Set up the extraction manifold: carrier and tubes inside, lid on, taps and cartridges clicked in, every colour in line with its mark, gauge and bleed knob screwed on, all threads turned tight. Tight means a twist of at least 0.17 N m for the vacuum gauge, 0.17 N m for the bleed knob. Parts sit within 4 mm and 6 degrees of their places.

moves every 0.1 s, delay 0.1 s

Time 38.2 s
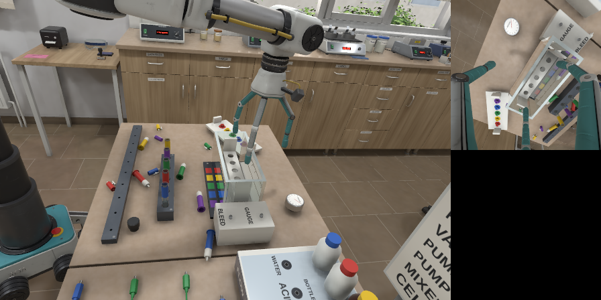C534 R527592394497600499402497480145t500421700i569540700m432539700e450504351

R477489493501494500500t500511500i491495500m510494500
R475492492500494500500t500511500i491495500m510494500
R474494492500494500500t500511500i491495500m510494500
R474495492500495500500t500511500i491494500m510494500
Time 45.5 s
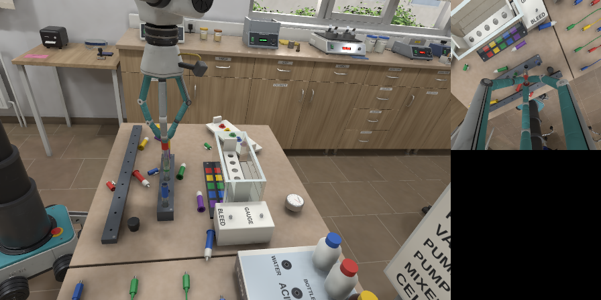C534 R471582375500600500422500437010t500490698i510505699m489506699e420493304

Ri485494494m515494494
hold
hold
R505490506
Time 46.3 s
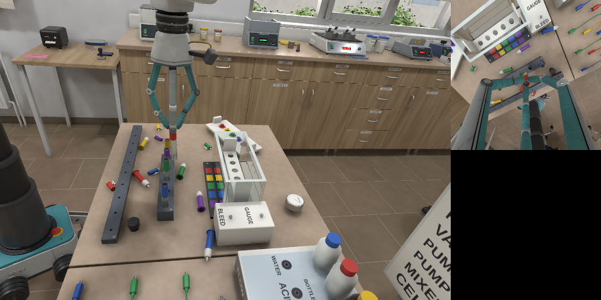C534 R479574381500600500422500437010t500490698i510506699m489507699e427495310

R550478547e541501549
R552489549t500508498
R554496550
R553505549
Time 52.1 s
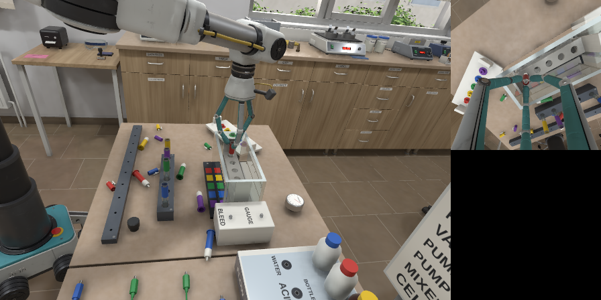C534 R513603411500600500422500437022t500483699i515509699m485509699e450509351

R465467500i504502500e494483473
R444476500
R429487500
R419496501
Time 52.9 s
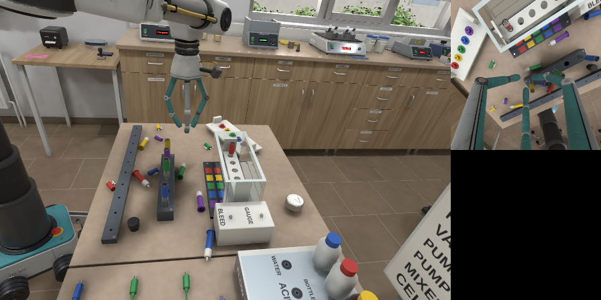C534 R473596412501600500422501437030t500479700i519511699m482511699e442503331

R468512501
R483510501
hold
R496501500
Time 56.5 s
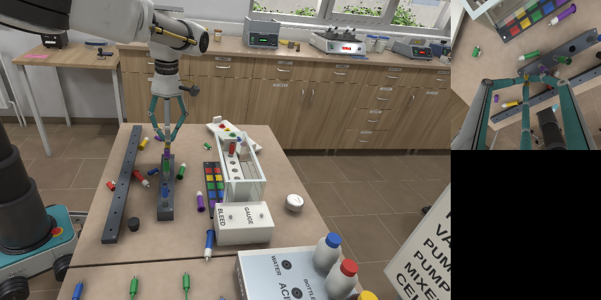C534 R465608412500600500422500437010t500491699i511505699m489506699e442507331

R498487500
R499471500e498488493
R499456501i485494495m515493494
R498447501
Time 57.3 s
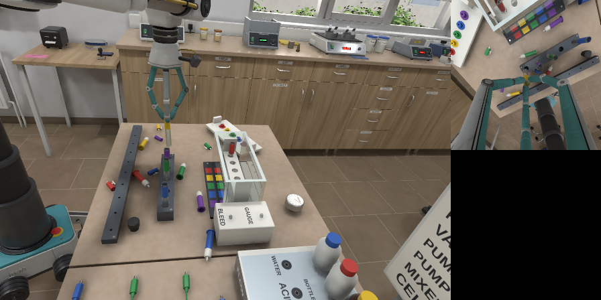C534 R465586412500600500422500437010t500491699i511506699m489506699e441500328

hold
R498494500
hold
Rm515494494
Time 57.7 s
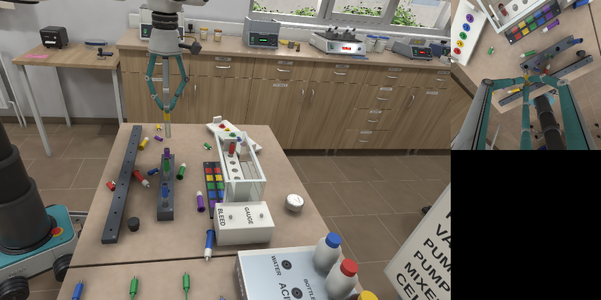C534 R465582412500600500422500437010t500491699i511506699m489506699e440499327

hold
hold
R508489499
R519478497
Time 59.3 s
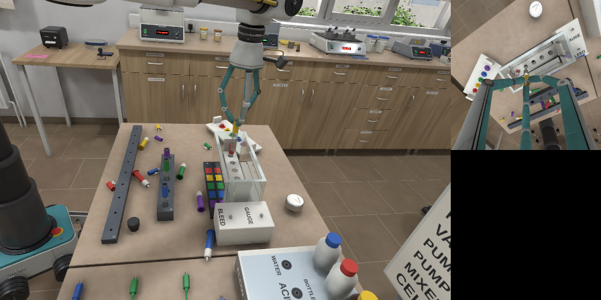C534 R514585402499600500422499437010t500491699i511506699m489507699e448502343

R498515500
hold
R498502500
hold
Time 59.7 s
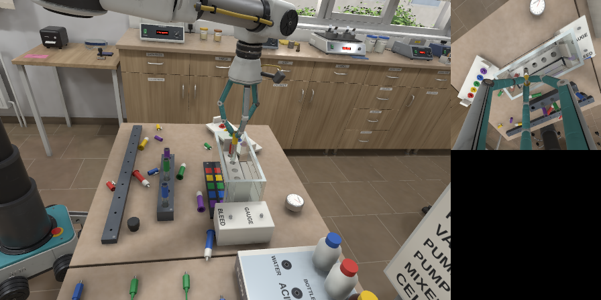C534 R514591402500600500422500437010t500491699i511506699m489507699e448504343

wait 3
R499499500
R499500500
R499502500
R498504500
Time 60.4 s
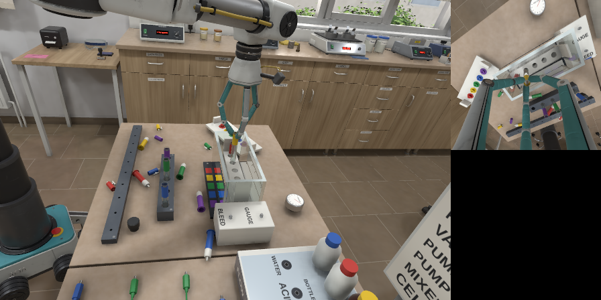C534 R515592402500600500422500437010t500491699i511506699m489507699e448504343

R498505500
R498506500t500506498i483494494m516494494
R498506500
R499506501
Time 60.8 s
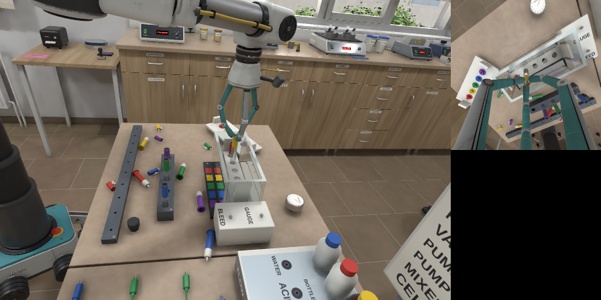C534 R515594402500600500422500437010t500491699i511507699m489507699e448505344

R499506501
R499505501
R499505501
R499505501
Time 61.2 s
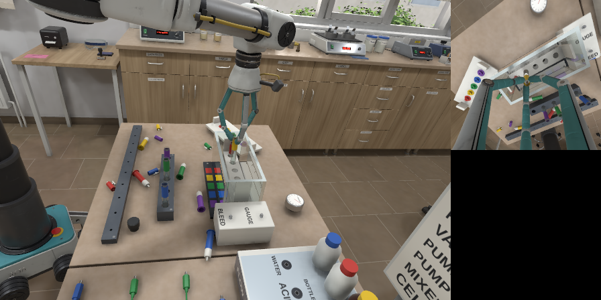C534 R515596402500600500422500437010t500491699i511507699m489507699e448506344

R499506501
R499506501
R499506500
R499506500
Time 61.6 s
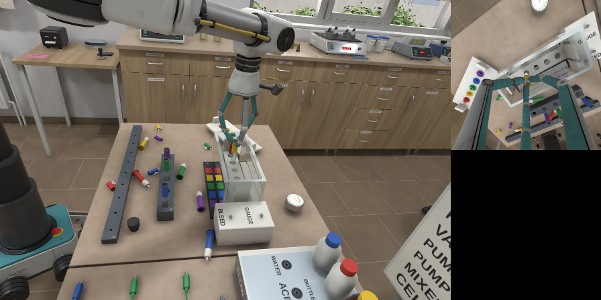C534 R515599402500600500422500437010t500491699i511507699m489507699e448507345

R498506500
R498506500
R498505500
R499505500
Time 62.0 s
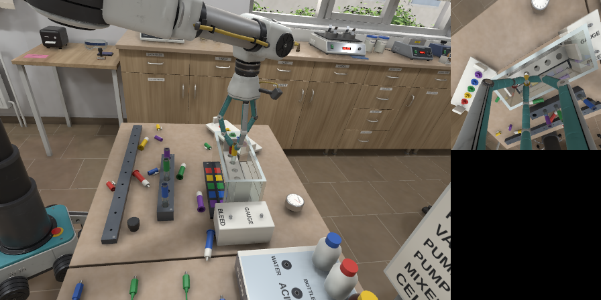C534 R515602402500600500422500437010t500491699i511507699m489507699e448508346

R499505500
R498506500
R498506500
R498506500
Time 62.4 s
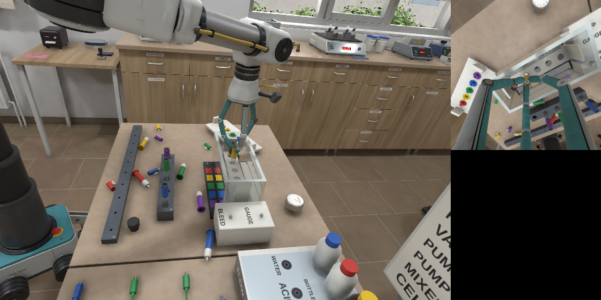C534 R515604402500600500422500437010t500491699i511507699m489507699e448509346

R498505501
R498503501t500505499m517495494
hold
hold
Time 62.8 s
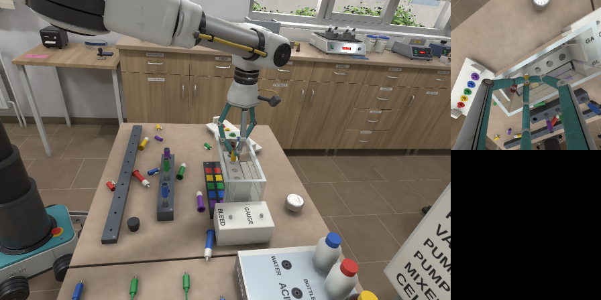C534 R515606402500600500422500437010t500491699i511506699m489507699e448510347

Ri484495494m516495494
Rt500503499i492498497m508497497
Rt500499500i500500501m500500501
Ri501500500m499501500
Rt500498500i501501500m499501500
Rt500498500i501501499m499501499
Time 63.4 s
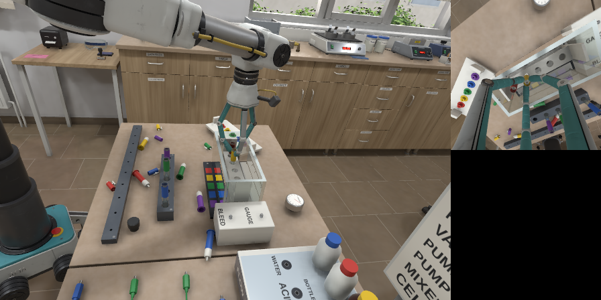C534 R515606402500600500422500437014t500489699i513507700m487508700e448510347

Rt500496500i503502500m498502500
Rm497502500
Rt500496500i501501500m498501500
Rm500499500
hold
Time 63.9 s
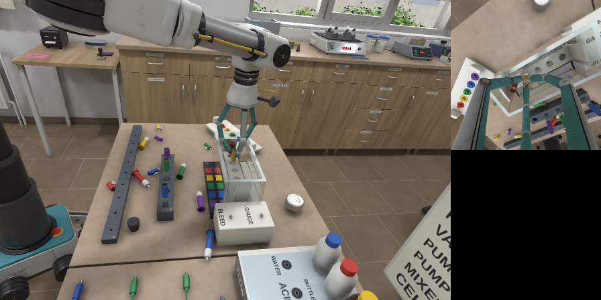C534 R515606402500600500422500437021t500484699i515509699m485510699e448510347

R498492500
R498482500t500499500i501500500m499500500
R491472497t500495500i504502500m496502500
R478466493
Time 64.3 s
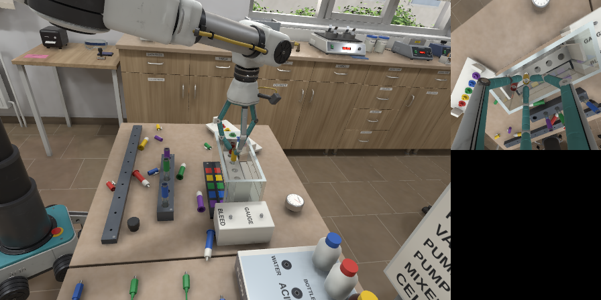C534 R515602402500600500422500437024t500482699i516509699m484509699e448508345

R459471486
R440481481
R427491476
R421497474
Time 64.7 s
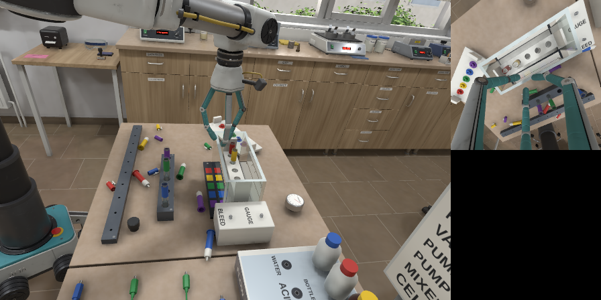C534 R498595397501600500422501437030t500479699i519511699m482511699e441503330

R424500475
R429503477
R443507482
R460512488
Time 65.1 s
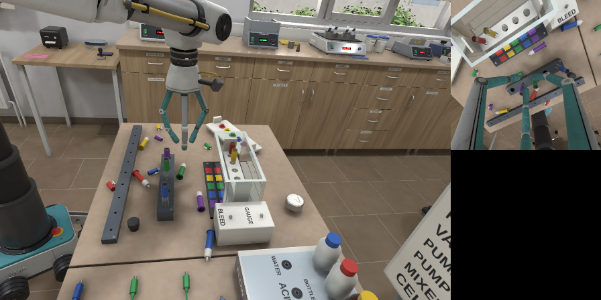C534 R477595390501600500422501437030t500479699i519511699m482511699e433500317

R476511494
R488508497
R494503499
hold
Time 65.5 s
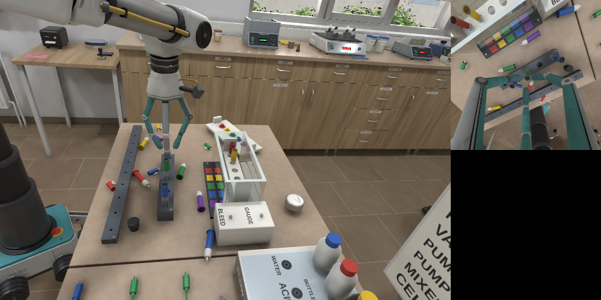C534 R469599387500600500422500437030t500479699i519511699m482511699e429499313

hold
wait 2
R498503500
R498509500
R498516500
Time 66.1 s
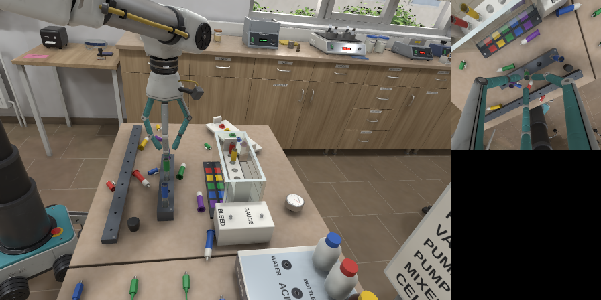C534 R469600387500600500422500437030t500479699i519511699m482511699e429500313

R498521500
R498519500
R498514500
hold
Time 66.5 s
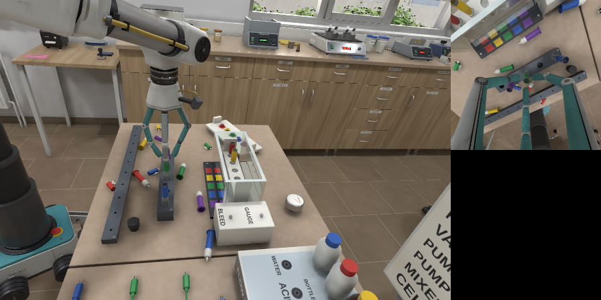C534 R469607387500600500422500437030t500479699i519511699m482511699e430501314

hold
hold
Rt500503500i498499500m502499500
Rt500505500i496498500m504498500
Rt500505500
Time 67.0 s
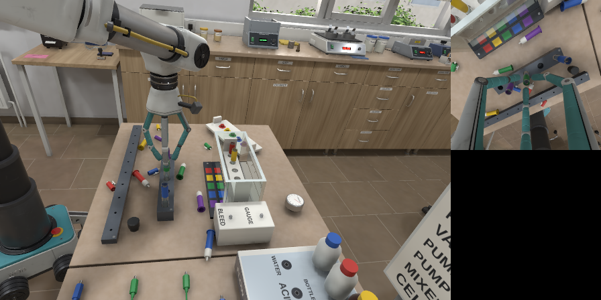C534 R469608387500600500422500437027t500480699i518510699m483510699e430502314

Rt500505500i496498500m504498500
Rt500505500i496497500m504497500
Rt500505500i496497500m504497500
Rt500505500i496497500m504497500
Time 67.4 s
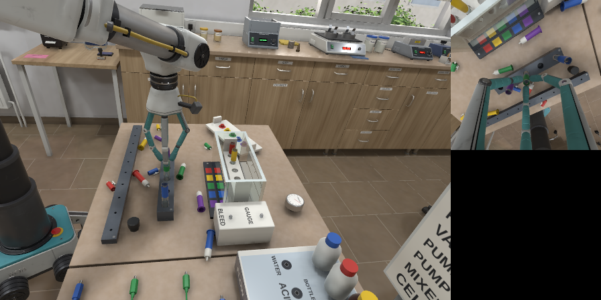C534 R469608387500600500422500437015t500487699i513507699m488507699e430502314

Rt500501500i499500500m501500500
Rt500504498i494497497m506497497
Rt500508496i489494495m511494495
Rt500511496i486492494m514492494
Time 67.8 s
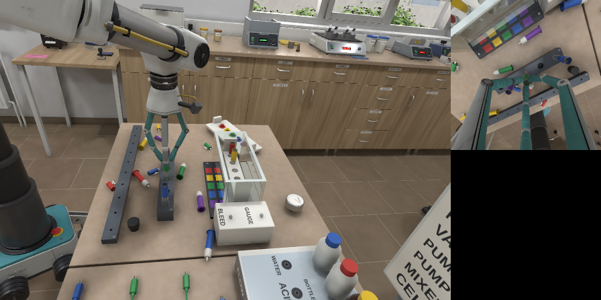C534 R469608387500600500422500437012t500489699i511507699m489506699e430502314

hold
Rt500509497
Rm514492495
hold
R499494500
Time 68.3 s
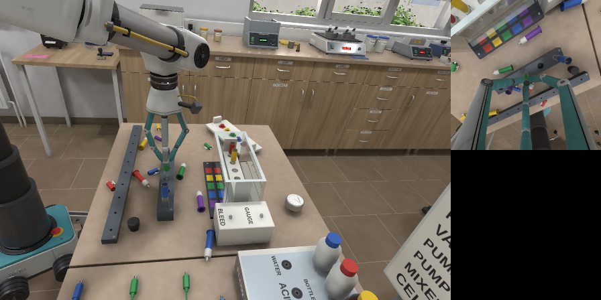C534 R469608387500600500422500437010t500490698i511506699m489506699e430502314

R499487500
R499471500
R498456501
R498447501
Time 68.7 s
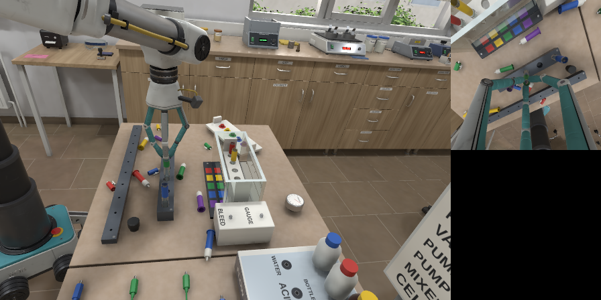C534 R469600387500600500422500437010t500490698i511506699m489506699e429500312

R498446501
R498453500
R499463500
R498476500t500508497m514493494
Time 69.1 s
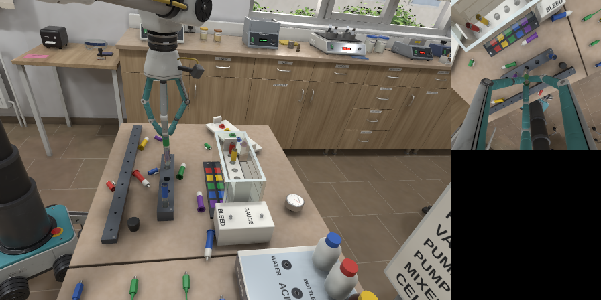C534 R469586387501600500422501437010t500490698i511506699m489506699e427497310

hold
R499494501
hold
hold
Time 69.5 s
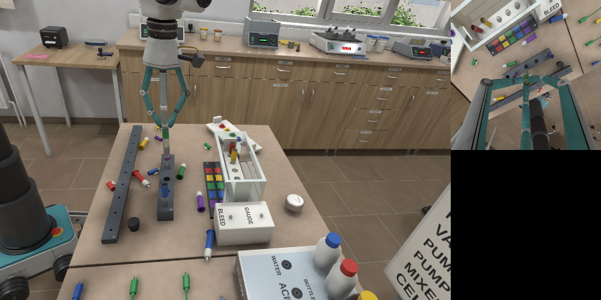C534 R469582387500600500422500437010t500490698i511506699m490506699e427496310

hold
R507489501
R518479503i485493495m514494495
R536468506e513498513
R551463508e521498523
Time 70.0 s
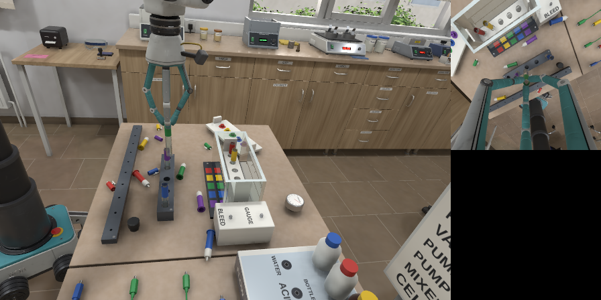C534 R473578388500600500422500437010t500490698i511506699m490506699e429496312

R564469510
R572481511
R575496511
R574509511
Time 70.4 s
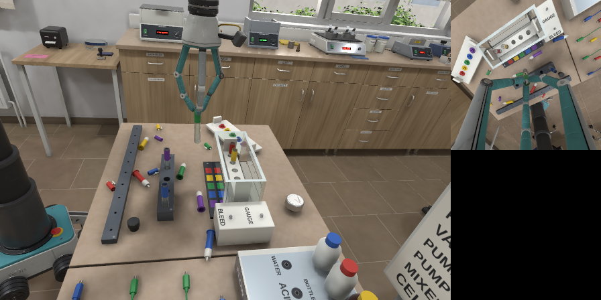C534 R494569390499600500422499437010t500490698i511506699m490506699e439497324

R560525509
R542539506
R523545503
R509544501
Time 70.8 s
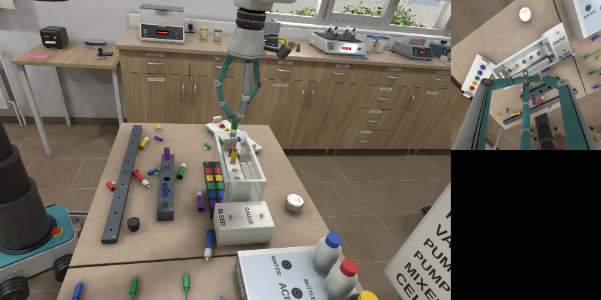C534 R514578393499600500422499437010t500490698i511506699m490506699e445501337

R502535500
R499525500
R498514500
R498506501
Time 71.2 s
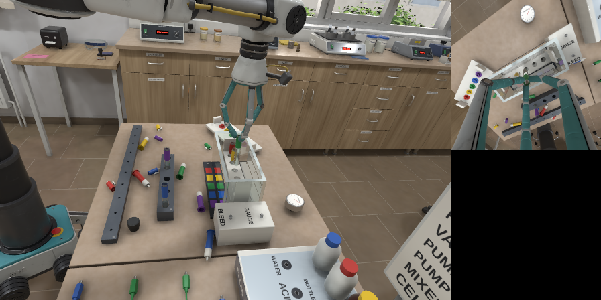C534 R516590393500600500422500437010t500490698i511506699m490506699e446504339

hold
R498500500t500507498i485494494m515493494
hold
hold
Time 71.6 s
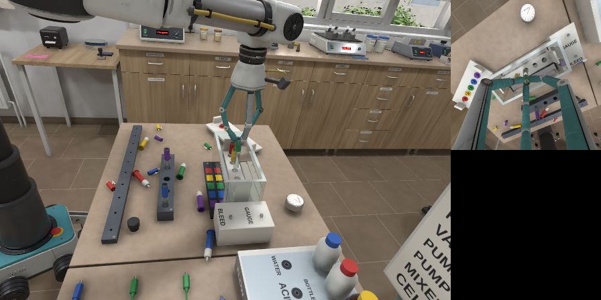C534 R516591393500600500422500437010t500490698i511507699m490506699e446505339

hold
hold
R497499499
R496500498
R496502498
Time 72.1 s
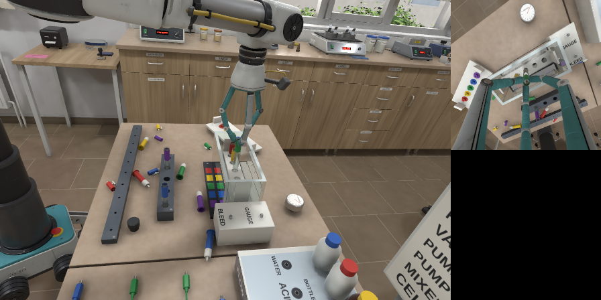C534 R516592393500600500422500437010t500490699i511507699m490506699e445505338

R497504499
R498505500
R498506500
R498506501
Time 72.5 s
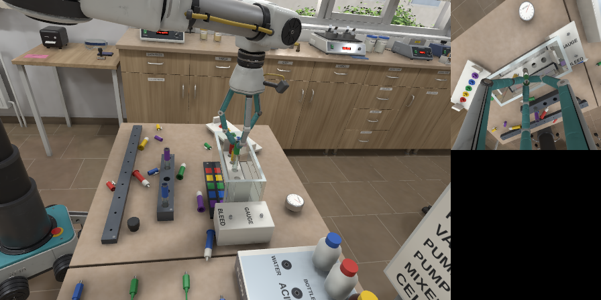C534 R515594393500600500422500437010t500490699i511507699m490506699e445506338

R499505501
R499505501
R500506501
R499506501
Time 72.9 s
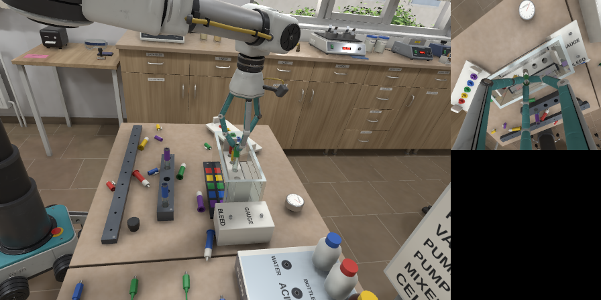C534 R516596393500600500422500437010t500490699i511507699m490506699e445506338

R500506502
R500505502
R499505501
R499505500
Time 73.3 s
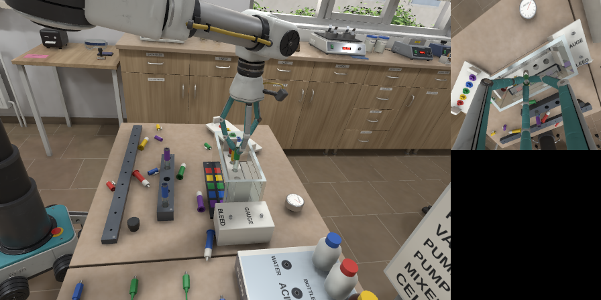C534 R516599393500600500422500437010t500490699i511507699m490506699e446507340

R498506500
R498506500
R498506500e502501504
R498506500
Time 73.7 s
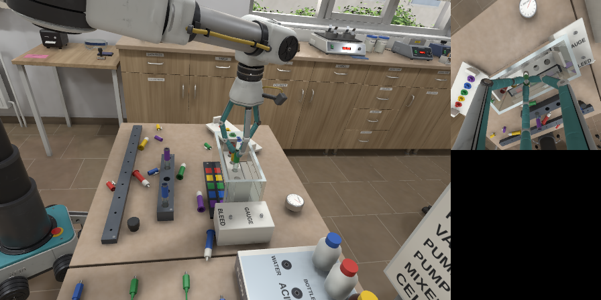C534 R516601393500600500422500437010t500490699i511507699m490506699e446508340

R499505500
R498505500
R498505501
R498506501
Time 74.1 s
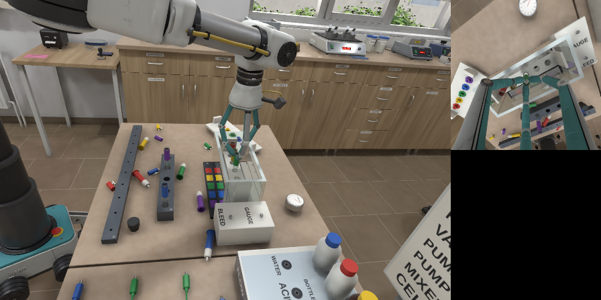C534 R516603393500600500422500437010t500490699i511507699m490506699e446508341

R499506501
R499505500i485493494m516495494
R498503500
hold
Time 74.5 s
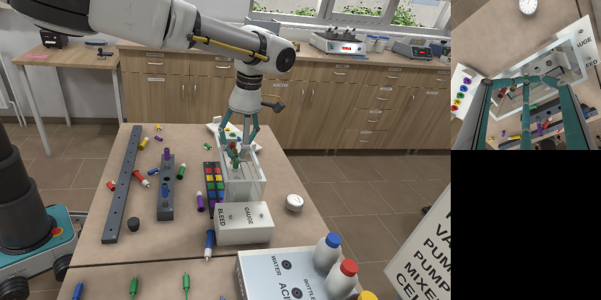C534 R516606393500600500422500437010t500490699i511506699m490507699e446509341

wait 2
Rt500505499i489495496m511495496
Rt500502500i496498499m504498499
Rt500499500i501500500m499500500
Ri501501500m499501500
Rt500498500i501501500m499501500
Rt500498500i502501500m498502500
